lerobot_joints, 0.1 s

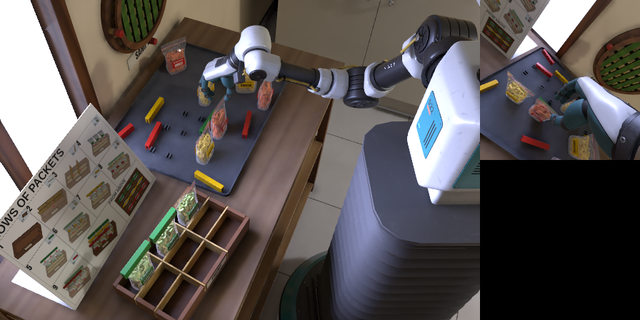R joints 12 26 106 17 -83 20, 486 -375 971, -3 2 -100, 97 -24 -4, 31, tips 15 24 124, 23 70 126, 6 69 125, -10 40 66, -21 39 59. Torso joints 441. Base. Camera 440 611 2044, -1 -58 -82, -100 1 0
{"j1.pos": 12.3, "j2.pos": 26.0, "j3.pos": 105.7, "j4.pos": 16.5, "j5.pos": -83.2, "j6.pos": 19.6, "grip.pos": 32, "thumb_x.pos": 15.5, "thumb_y.pos": 23.6, "thumb_z.pos": 124.5, "index_x.pos": 23.4, "index_y.pos": 70.0, "index_z.pos": 125.8, "middle_x.pos": 6.1, "middle_y.pos": 69.4, "middle_z.pos": 125.1, "ring_x.pos": -9.6, "ring_y.pos": 40.4, "ring_z.pos": 65.6, "little_x.pos": -21.5, "little_y.pos": 38.9, "little_z.pos": 59.4, "t1.pos": 441.4, "forward.pos": 0.0, "left.pos": 0.0, "turn_left.pos": 0.0}

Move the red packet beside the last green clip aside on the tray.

{"j1.pos": 11.7, "j2.pos": 25.5, "j3.pos": 104.8, "j4.pos": 16.0, "j5.pos": -81.8, "j6.pos": 19.3, "grip.pos": 32, "thumb_x.pos": 15.6, "thumb_y.pos": 22.9, "thumb_z.pos": 123.8, "index_x.pos": 23.4, "index_y.pos": 69.9, "index_z.pos": 125.8, "middle_x.pos": 6.1, "middle_y.pos": 69.3, "middle_z.pos": 125.1, "ring_x.pos": -9.6, "ring_y.pos": 40.4, "ring_z.pos": 65.7, "little_x.pos": -21.3, "little_y.pos": 38.9, "little_z.pos": 59.5, "t1.pos": 441.4, "forward.pos": -0.2, "left.pos": 0.0, "turn_left.pos": 0.0}
